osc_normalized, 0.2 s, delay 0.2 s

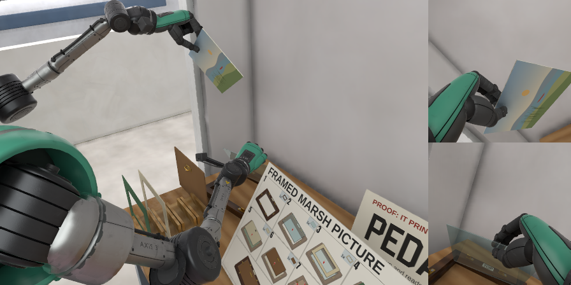R 722 -172 135, 66 22 -72, 75 -23 62, 0, tips 15 40 124, 23 53 125, 6 52 125, -10 43 56, -22 42 51. L 663 -62 504, 49 -27 -83, -70 44 -56, 0, tips 15 -39 124, 23 -51 126, 5 -50 125, -10 -43 56, -22 -42 51. Base. Camera -153 -583 714, 76 46 -46, 48 -87 -8

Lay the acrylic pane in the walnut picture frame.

[-0.045, 0.013, -0.049, -0.030, -0.018, 0.036, 1.00, 0.000, 0.000, 0.000, 0.004, 0.008, 0.003, 0.003, 0.007, 0.002, 0.000, 0.000, 0.000, 0.000, 0.000, 0.000, 0.000, 0.000, 0.000, 0.000, 0.000, 0.000, 1.00, -0.008, 0.002, 0.001, 0.000, 0.000, 0.000, 0.000, 0.000, 0.000, 0.000, 0.000, 0.000, 0.000, 0.000, 0.000, 0.000, 0.000, 0.000]
